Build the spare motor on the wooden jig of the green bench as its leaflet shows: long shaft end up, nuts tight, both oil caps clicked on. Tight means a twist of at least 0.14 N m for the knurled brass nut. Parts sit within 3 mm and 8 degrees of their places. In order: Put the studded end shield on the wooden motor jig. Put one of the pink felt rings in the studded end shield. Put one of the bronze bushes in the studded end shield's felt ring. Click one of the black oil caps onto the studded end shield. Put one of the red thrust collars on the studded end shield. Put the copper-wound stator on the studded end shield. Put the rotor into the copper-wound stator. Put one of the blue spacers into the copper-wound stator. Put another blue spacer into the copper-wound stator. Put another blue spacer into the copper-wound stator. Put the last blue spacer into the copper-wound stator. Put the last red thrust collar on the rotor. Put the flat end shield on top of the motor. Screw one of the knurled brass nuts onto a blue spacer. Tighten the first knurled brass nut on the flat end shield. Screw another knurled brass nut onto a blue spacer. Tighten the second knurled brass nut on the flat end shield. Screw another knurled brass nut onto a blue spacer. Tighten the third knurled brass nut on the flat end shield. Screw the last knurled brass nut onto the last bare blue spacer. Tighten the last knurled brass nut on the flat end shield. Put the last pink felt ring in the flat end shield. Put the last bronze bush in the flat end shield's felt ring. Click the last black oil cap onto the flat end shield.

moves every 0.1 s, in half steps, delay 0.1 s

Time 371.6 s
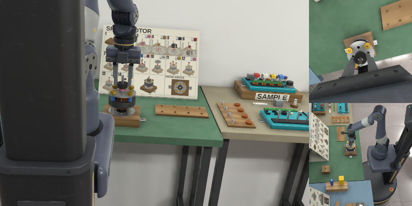C523 R480592502500600500600500502036e462467453

hold
R500506500
R500512500
R500514498
R500512498
R500512500
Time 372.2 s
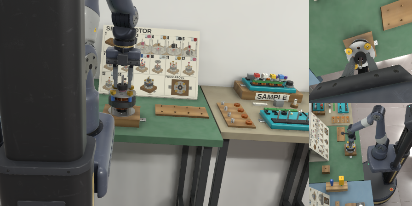C523 R480595501500600500600500502036e463467455

R502512500
R500512500
R500510500
R500510500
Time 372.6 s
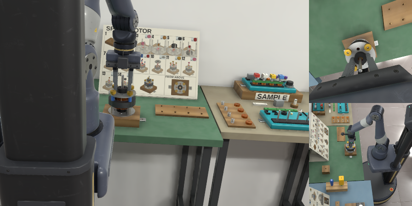C523 R481597501500600501600500502036e463468457

hold
hold
R500504500
R500502500
R500498500
R500496500
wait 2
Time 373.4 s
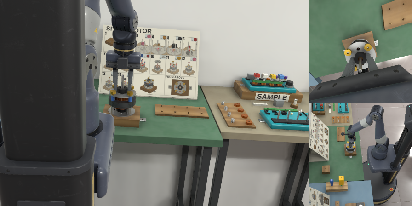C523 R480597501500600500600500502036e463468457

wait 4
R500494500500500500510
R500494500500500500507
hold
hold
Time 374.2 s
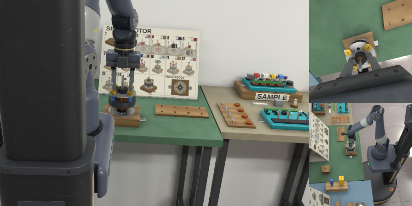C523 R480596502500600500600500502043e463468456

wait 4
R500502498
hold
hold
hold
R500484500
